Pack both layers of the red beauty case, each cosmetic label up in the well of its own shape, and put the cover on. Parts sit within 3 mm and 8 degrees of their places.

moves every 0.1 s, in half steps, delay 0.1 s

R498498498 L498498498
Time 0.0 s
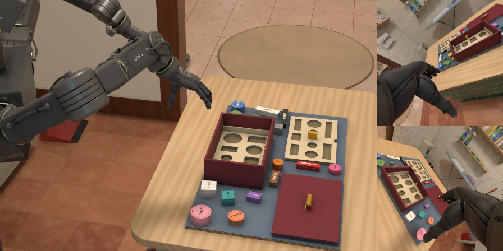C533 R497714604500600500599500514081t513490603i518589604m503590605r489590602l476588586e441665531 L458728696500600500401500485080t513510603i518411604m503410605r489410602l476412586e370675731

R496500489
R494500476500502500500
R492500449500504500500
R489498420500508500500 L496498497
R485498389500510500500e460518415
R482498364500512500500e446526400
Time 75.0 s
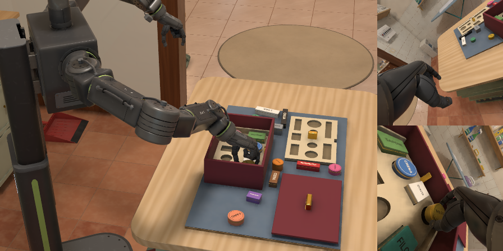C533 R540780624513596477599489509024t513514604i513563605m506538553r492535547l481535543e477708572 L482744758500600500401500487032t513492604i512430606m505463562r491466555l482467550e400704803

R496512499
R496512499
R496508501
hold
R498502500501500506500
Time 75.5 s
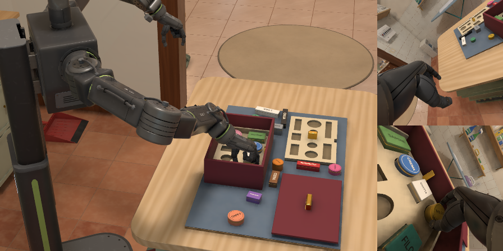C533 R539783624513596476599489509024t513514604i513563605m506538553r492535547l481535543e478709572 L482744758500600500401500487032t513492604i512430606m505463562r491466555l482467550e400704803

R500502498504500513500
R504502499505500517500
R506502499505500517500
R504504499
R500506498
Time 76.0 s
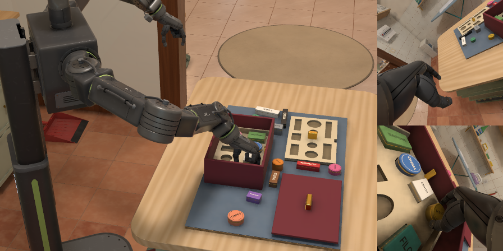C533 R540784624504598478600498509024t513514604i513563605m506538553r492535547l481535543e478708573 L482744758500600500401500487032t513492604i512430606m505463562r491466555l482467550e400704803

R498506500
hold
R498500500500500500500
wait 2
Rt501509499i500491499r500501500
Rt500503500i500497500
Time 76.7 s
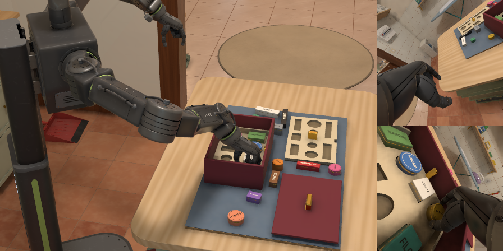C533 R540785624502598479600500509024t513514604i513563605m506538553r492535547l481535543e479709573 L482744758500600500401500487032t513492604i512430606m505463562r491466555l482467550e400704803

Rt500499500i500501500r500499500
Rt500499500r500499500
Rt500498500i500502500
Rt500498500i500502500
Rt500497500i500503500
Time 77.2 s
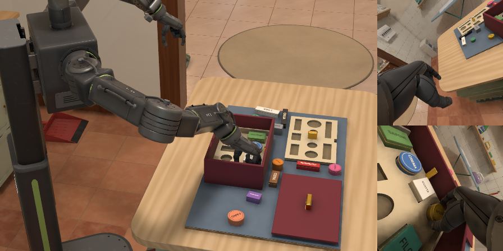C533 R540785624502598479600499509028t513512604i512566605m506538553r492535547l481535543e479709573 L482744758500600500401500487032t513492604i512430606m505463562r491466555l482467550e400704803

Rt500498500m500499503r500500502l500499502
Rm500500505r500499503
Ri500501500m500500505r500499506l501498504
R498496500m500500505l500499502
R498488500m500499504l501498503
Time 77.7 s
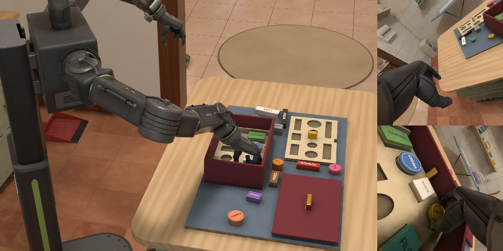C533 R540785624502598479600499509031t513510604i512568605m506537557r492534551l482534545e479709573 L482744758500600500401500487032t513492604i512430606m505463562r491466555l482467550e400704803

R498474500m500499504r500500502l501499502
R498450500l501499502
R498426500r500500502
R498410502l500500501
R500408502502498500500e482474486
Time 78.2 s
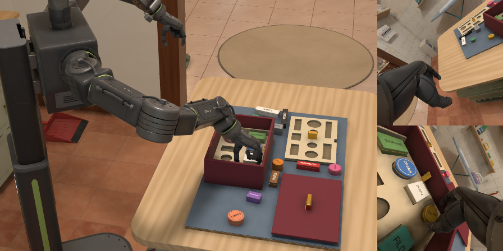C533 R540775624503598479600499509031t513510604i512569605m506536562r492533555l483532549e476706571 L482744758500600500401500487032t513492604i512430606m505463562r491466555l482467550e400704803

R509426506510490502500 Le500492500
R520448510518482503500l500500501
R538472516529470508500
R551488520539462510500
R564496527546454513500
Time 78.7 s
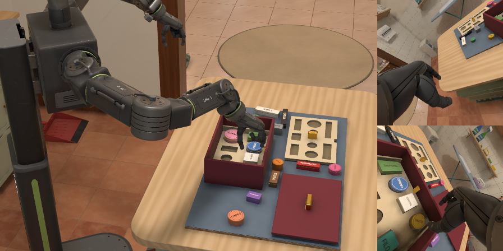C533 R544763627501600490598501521031t513510604i512569605m506536562r492534556l482532550e474703569 L482744758500600500401500487032t513492604i512430606m505463562r491466555l482467550e400703803

R570498528550450516500
R574496529549450520500
R576494529547452519500
R566496527541458518500
R550498524534466515500
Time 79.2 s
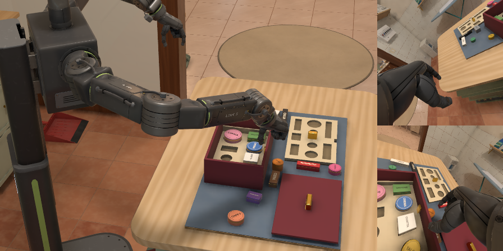C533 R559763634483596521584502555031t513510604i512569605m506536562r492534556l482532550e484706579 L482744758500600500401500487032t513492604i512430606m505463562r491466555l482467550e400703803

R529504518522478510500
R512510511511488506500
R501522504
R498538502
R498558500
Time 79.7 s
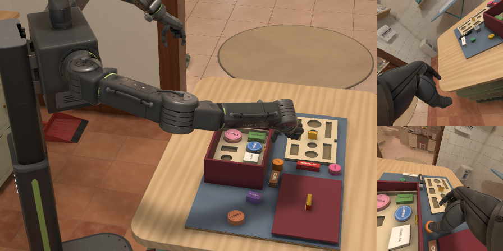C533 R564764637473591531575500566031t513510604i512569605m506536562r492534556l482532550e490711587 L482744758500600500401500487032t513492604i512430606m505463562r491466555l482467550e400703803

R498570500
R498572502
R498564500
R498548500
R498532500
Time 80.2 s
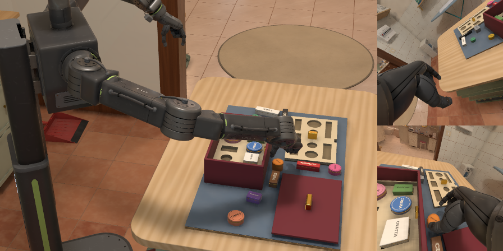C533 R565779637473591531575500566031t513510604i512569605m506536562r492534556l482532550e491719590 L482744758500600500401500487032t513492604i512430606m505463562r491466555l482467550e400703803

hold
hold
R496500501
hold
hold
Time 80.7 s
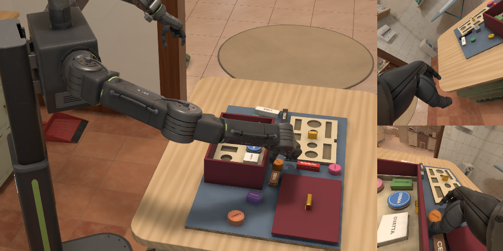C533 R565782637473591530576500565031t513510604i512569605m506536562r492534556l482532550e491720591 L482744758500600500401500487032t513492604i512430606m505463562r491466555l482467550e400703803

R498512500
R498526500
R498530502
R498524502
R496512499
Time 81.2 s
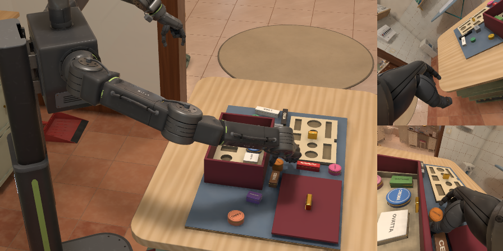C533 R564787637473591530575500566031t513510604i512569605m506536562r492534556l482532550e491723592 L482744758500600500401500487032t513492604i512430606m505463562r491466555l482467550e400703803

R496504499
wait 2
Rt500503500i500497500
Rt500505500i500495500
Rt500505500i500495500
Rt500504500i500495500
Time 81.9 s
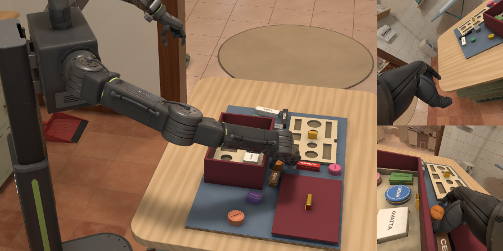C533 R564788637473591530576500565026t513513604i512565605m506536562r492534556l482532550e491723592 L482744758500600500401500487032t513492604i512430606m505463562r491466555l482467550e400703803

Rt500504500i500495500
Rt500504500i500495500
Rt500504500i500495500
Rt500501500i500498500
Rt500505499i501494499m500500499r500500499l500501499
Rt501510498i502490497m500500497r500500497l500500498
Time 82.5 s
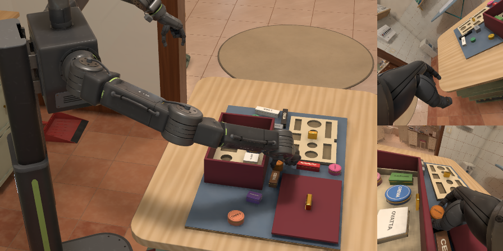C533 R564788637473591530576500565019t513517605i512560606m506536562r492534556l482532550e491723592 L482744758500600500401500487032t513492604i512430606m505463562r491466555l482467550e400703803

R498496500t501512498i502488497l501500498
R498488500m500500497l501500498
R498472500t501513497i501488497m500500497r500500498l501500498
R498444500r500500498l500500498
R496418499m500500497r500500498l500500498
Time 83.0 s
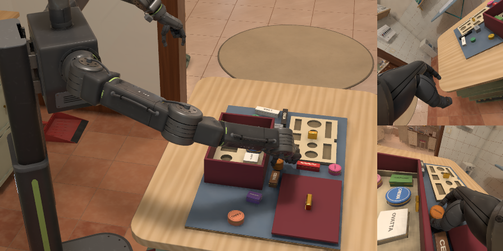C533 R565784637473592530576500565018t513518604i513559605m506536557r492533552l483533547e491721591 L482744758500600500401500487032t513492604i512430606m505463562r491466555l482467550e400703803

R496396501
R496390501t501512498m500500497r500500498l500500498
R494400501
R487420502
R466448506498498498500m500501499r500501498l500501499e483472470
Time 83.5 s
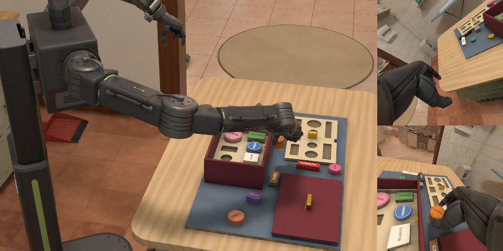C533 R564763637474592530576500565018t513517604i513559605m506536554r492533549l482533544e489712585 L482744758500600500401500487032t513492604i512430606m505463562r491466555l482467550e400703803

R440472513496498497500e466472453
R406488520494500497500
R377496525493500497500
R360500530491500494500m500501499r499501499l500501500
R357506531491500494500
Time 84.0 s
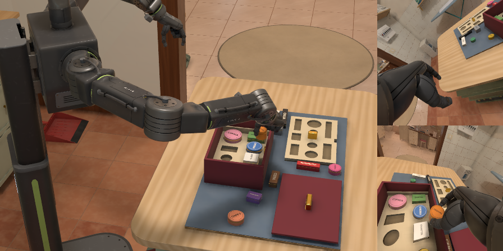C533 R548760640476594526576501565018t513517604i513559605m506537553r492534548l482534543e481708575 L482744758500600500401500487032t513492604i512430606m505463562r491466555l482467550e400703803

R374518528491498494500
R400536521
R436558514496498499500
R466574508
R485576503
